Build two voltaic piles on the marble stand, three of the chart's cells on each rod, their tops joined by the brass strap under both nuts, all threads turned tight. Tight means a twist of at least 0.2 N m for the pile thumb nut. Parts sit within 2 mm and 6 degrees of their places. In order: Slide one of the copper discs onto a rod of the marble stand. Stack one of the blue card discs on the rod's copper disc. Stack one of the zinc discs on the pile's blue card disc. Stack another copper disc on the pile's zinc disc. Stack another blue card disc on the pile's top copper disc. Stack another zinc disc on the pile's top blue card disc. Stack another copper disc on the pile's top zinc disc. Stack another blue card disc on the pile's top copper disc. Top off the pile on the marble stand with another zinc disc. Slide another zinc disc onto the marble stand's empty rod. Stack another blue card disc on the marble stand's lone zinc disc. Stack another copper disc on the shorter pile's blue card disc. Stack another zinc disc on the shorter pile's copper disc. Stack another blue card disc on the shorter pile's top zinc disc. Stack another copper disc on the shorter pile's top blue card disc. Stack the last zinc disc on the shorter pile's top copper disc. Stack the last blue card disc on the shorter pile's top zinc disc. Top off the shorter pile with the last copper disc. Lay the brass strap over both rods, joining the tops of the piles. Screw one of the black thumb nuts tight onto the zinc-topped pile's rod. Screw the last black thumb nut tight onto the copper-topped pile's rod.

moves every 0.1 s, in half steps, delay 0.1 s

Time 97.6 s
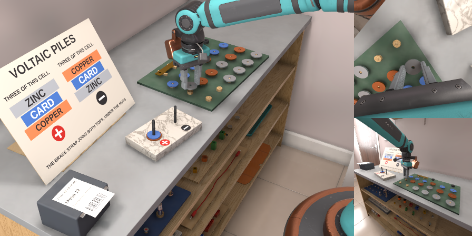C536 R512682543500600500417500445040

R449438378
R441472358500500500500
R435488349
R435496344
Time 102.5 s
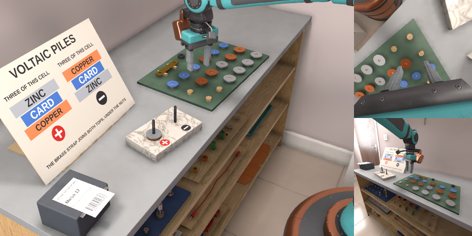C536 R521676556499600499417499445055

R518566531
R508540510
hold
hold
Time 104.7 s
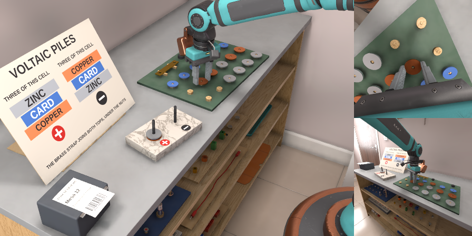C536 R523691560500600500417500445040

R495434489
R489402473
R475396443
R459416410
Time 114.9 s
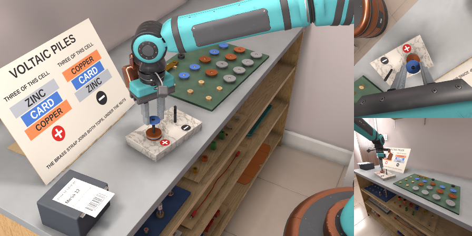C536 R485677482501600500417500445034

R503546499
R503536499
R503524499
hold
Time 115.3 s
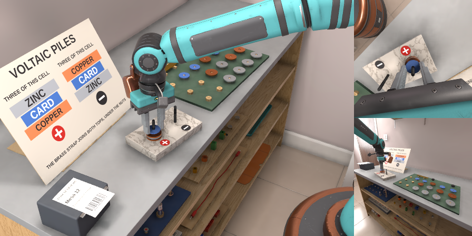C536 R485684482500600500417500445034

hold
hold
hold
R503498499500500500524
R503496499
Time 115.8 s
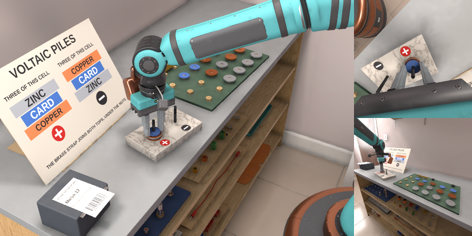C536 R485685482500600500417500445034

hold
hold
R502482501
R503458502
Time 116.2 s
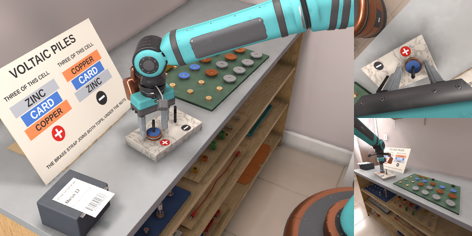C536 R485685482500600500417500445058

R513428516
R533402541
R557408574
R580436603
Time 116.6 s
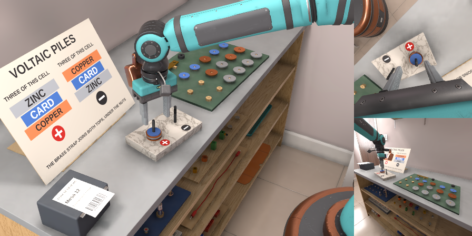C536 R488673486500600500417500445058

R596470623500500500497
R602490632
R604496636
R604498636
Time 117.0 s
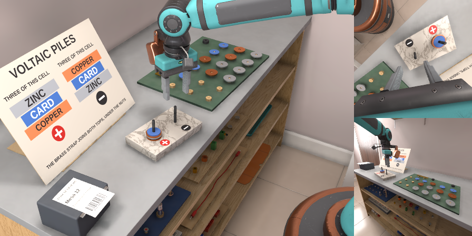C536 R505668509500600499417499445055

R606498637
R606498637
R606498637
R606498637
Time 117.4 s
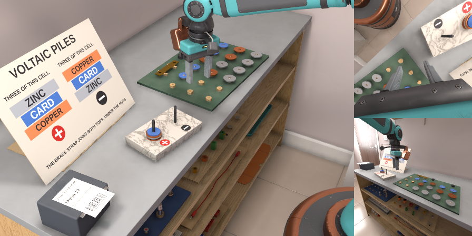C536 R522668531500600499417499445055

R606498637
R606502637
R599522630
R589556616
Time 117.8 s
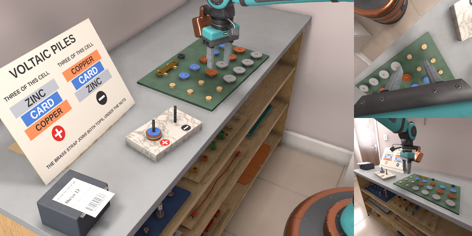C536 R538669553500600499417499445055

R569580588
R543590555
R521572526
R507544507
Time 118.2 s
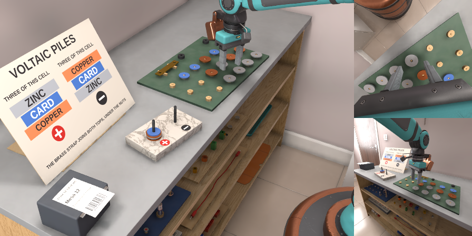C536 R547682565500600499417500445055

hold
hold
hold
hold
R503512499
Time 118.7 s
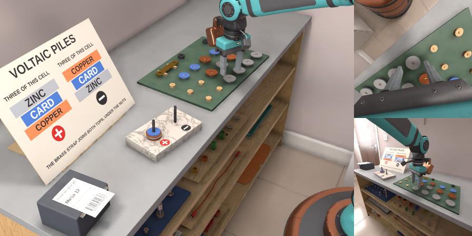C536 R547684565500600500417500445055

R503522499
R502530501
R500528500
R501522498
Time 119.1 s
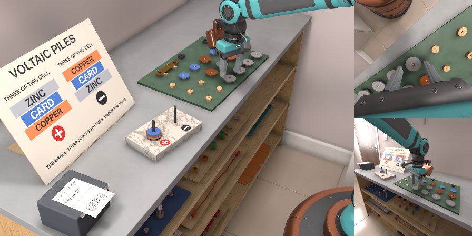C536 R547687565500600500417500445055

R501516498
hold
hold
hold
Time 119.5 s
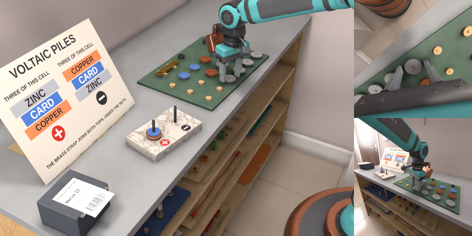C536 R547691565500600500417500445055

hold
R501498498500500500460
R501498498500500500460
R501498498500500500460
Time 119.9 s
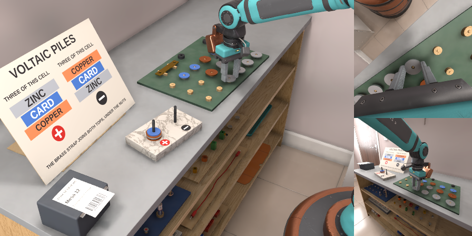C536 R547691565500600500417500445040

hold
R501486498
R501464498
R493430488
R480398472
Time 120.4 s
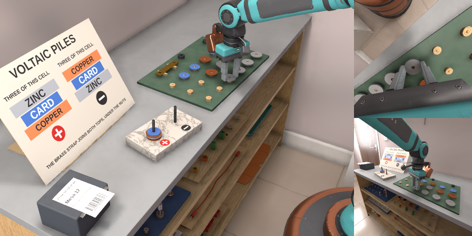C536 R547688565500600500417500445040

R460396445
R439418414
R421452390
R410476378
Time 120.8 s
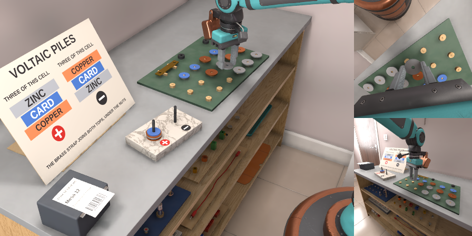C536 R542674558500600500417500445040

R406490373
R406496370
R406500370
R406500370
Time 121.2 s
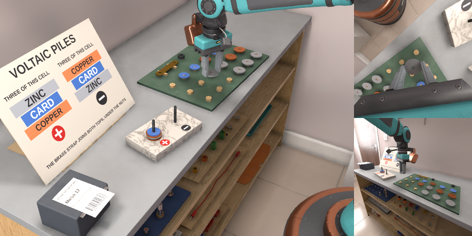C536 R526671538501600501417501445040

R406498370
R406498370
R406500370
R406500370
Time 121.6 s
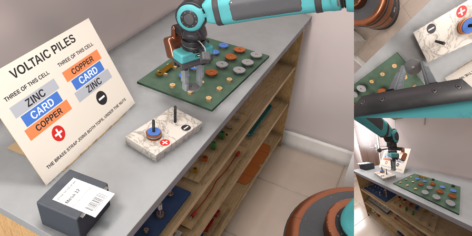C536 R509671514501600501417501445040

R408500372
R406500373
R416500384
R432504404
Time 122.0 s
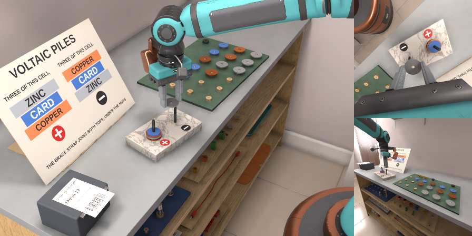C536 R495671496501600501417501445040

R454504436
R476502465
hold
hold
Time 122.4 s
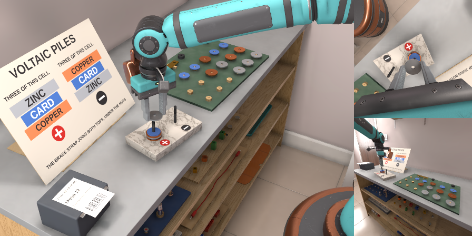C536 R485672483500600500417500445040

hold
hold
R503506499
R503516499
R503532499
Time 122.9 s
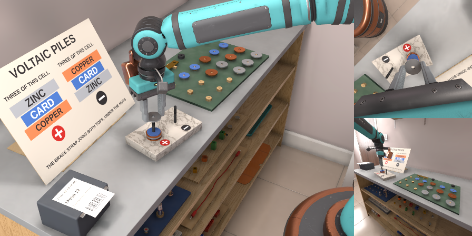C536 R485673482500600500417500445040

R503542499
R503546499
R503542499
R503532499
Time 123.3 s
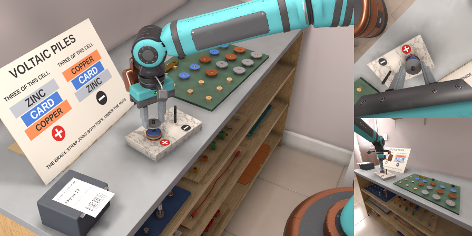C536 R485680482501600500417500445040

R502524501
hold
hold
hold
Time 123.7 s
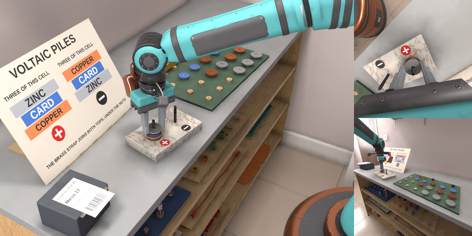C536 R485684483500600500417500445040

hold
R503496499
hold
R503496499500500500518
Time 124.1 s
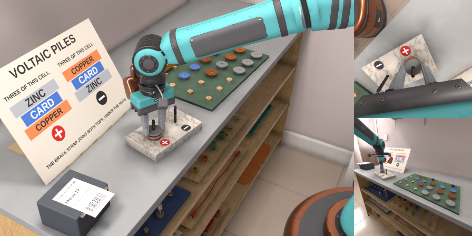C536 R485684483500600500417500445040

hold
hold
hold
R502482501
R502458504
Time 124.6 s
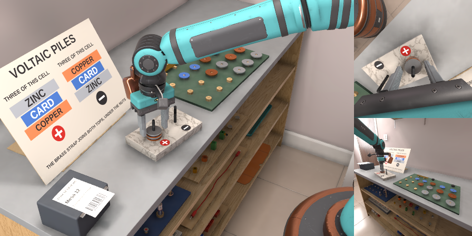C536 R485684483501600500417500445058

R510434525
R521418559
R535426600
R546452629
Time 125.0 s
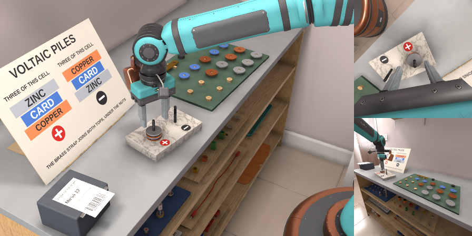C536 R487674488500600500417500445058

R554478646500500500497
R560492652
R566496654502500501500
R569498653
